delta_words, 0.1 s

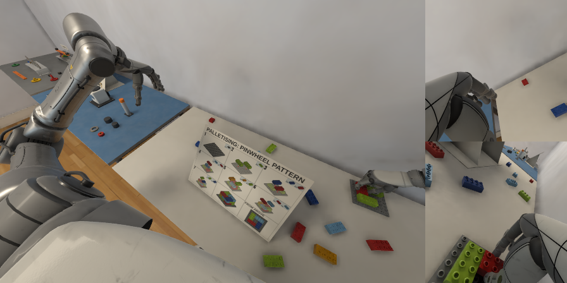R 688 634 271, -1 100 1, -87 -2 50, 12, tips 16 32 133, 19 73 135, 7 49 68, -11 47 60. L -241 298 509, 0 100 0, -40 0 -91, 104, tips 9 10 133, 25 -112 135, 7 -113 135, -11 -113 131. Base. Camera 665, 0 75 67, 100 0 0

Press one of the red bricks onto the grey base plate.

R right 1 down 12 away 2 tipaway 0 close 12t506536484i504464485m500500500r500500500 L right 1 away 1 tipaway 0
